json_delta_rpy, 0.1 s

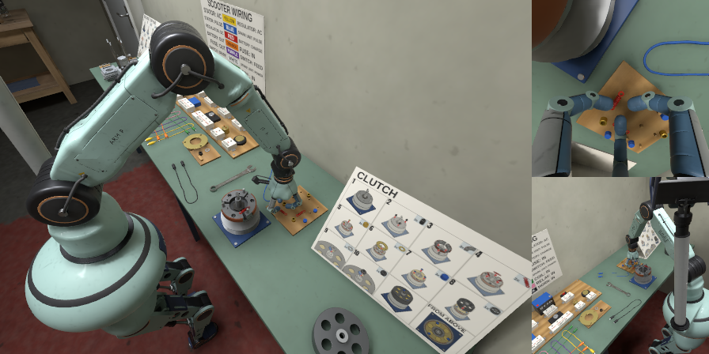R 460 -155 34, 0 1 -100, 99 14 0, 23, tips 0 -20 133, 17 10 132, -17 10 132. Base. Camera 109 -535 736, 41 55 -73, 79 -61 -2

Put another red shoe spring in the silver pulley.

{"arm": {"position": {"x": 0.3, "y": 0.5, "z": -0.7}}}
